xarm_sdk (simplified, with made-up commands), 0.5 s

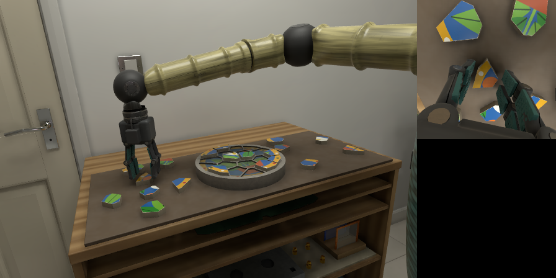R 762 206 45, 0 -1 -100, -65 -76 0, 50. Base. Camera 74 440 343, 79 -53 -30, -57 -82 -7
arm.set_servo_cartesian([761.5, 205.9, 44.9, 179.8, -0.2, -40.4])
arm.set_gripper_position(381)
base.move(0.0, 0.0, 0.0)

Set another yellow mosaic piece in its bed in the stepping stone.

arm.set_servo_cartesian([760.6, 205.6, 36.2, 179.8, -0.2, -39.9])
arm.set_gripper_position(253)
base.move(-0.1, 0.0, 0.0)
